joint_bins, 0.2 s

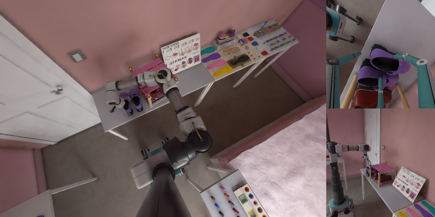R joints 89 7 -105 78 -100 77 -107, 545 78 143, 17 -10 -98, 99 1 17, 109, tips 0 -74 200, 47 27 200, -47 27 200. Torso joints 423. Base. Camera 36 -28 1162, 32 -16 -93, -44 -90 0

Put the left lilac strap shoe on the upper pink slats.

121 126 125 120 124 122 126 158 128 128 128 128 128 128 128 128 128 128 128 128 128
